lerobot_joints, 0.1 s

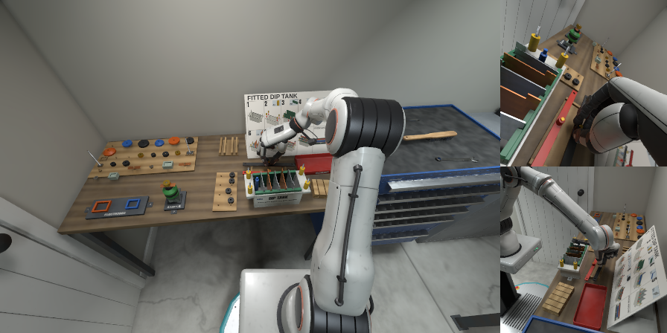R joints 8 34 89 20 82 -141, 632 70 60, -1 7 -100, 3 100 7, 4, tips 22 53 177, 34 80 179, 8 77 178, -14 57 88, -30 57 79. Torso joints 496. Base. Camera 21 157 710, 66 0 -75, 1 -100 0
{"j1.pos": 7.8, "j2.pos": 34.3, "j3.pos": 89.3, "j4.pos": 20.4, "j5.pos": 82.2, "j6.pos": -140.6, "grip.pos": 3, "thumb_x.pos": 21.6, "thumb_y.pos": 53.1, "thumb_z.pos": 176.7, "index_x.pos": 33.9, "index_y.pos": 80.0, "index_z.pos": 178.7, "middle_x.pos": 8.4, "middle_y.pos": 76.8, "middle_z.pos": 177.6, "ring_x.pos": -14.0, "ring_y.pos": 57.3, "ring_z.pos": 87.6, "little_x.pos": -29.8, "little_y.pos": 57.1, "little_z.pos": 79.1, "t1.pos": 495.6, "forward.pos": 0.0, "left.pos": 0.0, "turn_left.pos": 0.0}

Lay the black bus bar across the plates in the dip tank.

{"j1.pos": 7.9, "j2.pos": 30.6, "j3.pos": 87.5, "j4.pos": 17.3, "j5.pos": 87.2, "j6.pos": -138.7, "grip.pos": 0, "thumb_x.pos": 22.8, "thumb_y.pos": 65.8, "thumb_z.pos": 172.7, "index_x.pos": 32.0, "index_y.pos": 72.6, "index_z.pos": 176.4, "middle_x.pos": 8.5, "middle_y.pos": 73.1, "middle_z.pos": 175.7, "ring_x.pos": -13.9, "ring_y.pos": 58.3, "ring_z.pos": 83.5, "little_x.pos": -29.8, "little_y.pos": 58.1, "little_z.pos": 76.1, "t1.pos": 495.9, "forward.pos": -0.1, "left.pos": -0.1, "turn_left.pos": 0.0}
